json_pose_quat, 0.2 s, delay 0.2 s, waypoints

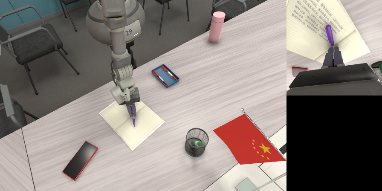R 494 -206 28, 29 -13 -95, 40 92 0, 8. Camera 955 -345 762, -56 25 -79, 53 84 -11
{"arm": {"position": [0.494, -0.206, 0.028], "rotation": [0.159, 0.202, 0.966, -0.032], "gripper": 0.008}}

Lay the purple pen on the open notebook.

{"arm": {"position": [0.494, -0.206, 0.029], "rotation": [0.159, 0.200, 0.966, -0.031], "gripper": 0.019}}
